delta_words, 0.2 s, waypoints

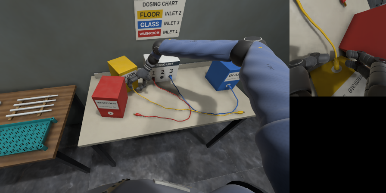R -86 624 630, -56 76 -33, -69 -65 -33, 43, tips 0 -33 159, 15 32 160, -15 32 160. Base. Head 0 48. Camera 689, 0 75 66, 100 0 0

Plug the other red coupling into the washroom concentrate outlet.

R right 21 up 17 near 13 tipleft 1t500500500i500501499 B500500501 E500500
